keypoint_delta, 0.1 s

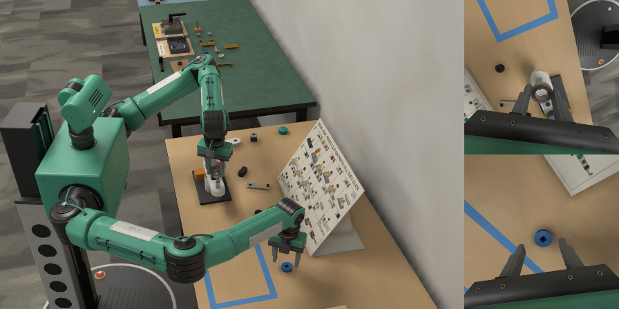R 161 1283 1155, 0 100 1, 95 0 -32, 60. L -64 1135 1424, 0 100 1, -95 0 31, 37. Base. Camera 1325, 0 60 80, 100 1 0

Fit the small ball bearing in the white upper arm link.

R500500500 L503505502533500489464501511 B500500500
